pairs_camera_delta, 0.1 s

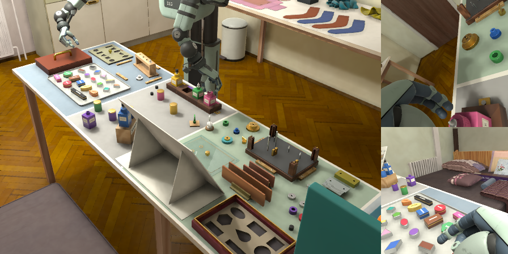R -601 -429 2124, 74 67 5, -42 52 -75, 14, tips 12 21 104, 13 58 106, 5 37 62, -9 34 55. L 86 -159 1771, 0 83 55, -99 -9 14, 35, tips 13 -15 104, 20 -63 105, 5 -63 106, -8 -34 55. Base. Camera 942, 0 -83 -56

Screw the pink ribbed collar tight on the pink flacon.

R: position x=+0 y=+0 z=+0 grip=-1 thumb thumb_x=+0 thumb_y=+0 thumb_z=+0 index index_x=-1 index_y=-1 index_z=-1 middle middle_x=+0 middle_y=+0 middle_z=+0 ring ring_x=+0 ring_y=+0 ring_z=+0 | L: position x=+0 y=+4 z=+2 rotation rx=-0.2 ry=+0.2 rz=+0.4 grip=-3 thumb thumb_x=+0 thumb_y=-3 thumb_z=+0 index index_x=+0 index_y=+2 index_z=+0 middle middle_x=+0 middle_y=+3 middle_z=+0 ring ring_x=+0 ring_y=+0 ring_z=-1 | base forward=+0 left=+0 turn_left=+0.0
